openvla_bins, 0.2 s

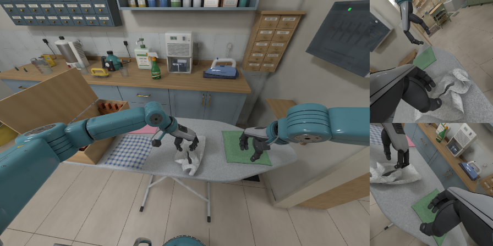R 235 110 457, 3 84 55, -15 -54 83, 40, tips 15 19 124, 21 74 125, 4 74 125. L 5 112 542, 0 73 68, -99 10 -11, 30, tips 15 -24 124, 21 -69 125, 4 -69 125. Base. Head 6 43. Camera 1395, 0 -73 -68

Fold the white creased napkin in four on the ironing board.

128 128 128 128 128 128 105 128 128 128 128 128 128 128 128 128 128 129 129 128 128 128 81 128 128 128 128 128 128 128 128 128 128 128 128 128 128
